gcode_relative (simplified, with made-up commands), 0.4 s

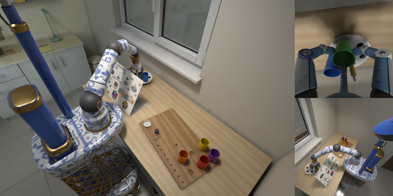R 585 323 844, 12 6 -99, 54 83 11, 47, tips 0 -32 135, 27 16 134, -27 16 134. Base. Camera -59 -617 1675, 45 55 -70, 78 -63 0

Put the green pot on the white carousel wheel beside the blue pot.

G91 G1 X11.8 Y2.9 Z-5.4 A-2.5 B7.2 C-0.2 S32.4
